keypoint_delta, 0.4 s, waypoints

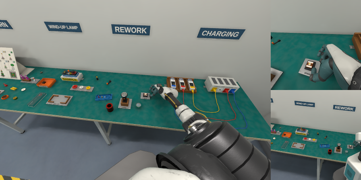R 113 712 619, -69 72 8, 12 0 99, 27, tips 16 18 107, 16 76 108, 6 43 74, -10 40 66, -21 39 60. Base. Head -34 47. Camera 758, 0 74 67, 100 0 0

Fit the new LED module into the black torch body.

R477525502500500504499500495t500502499i500497499m500500499r500500500l500500500 B500500500
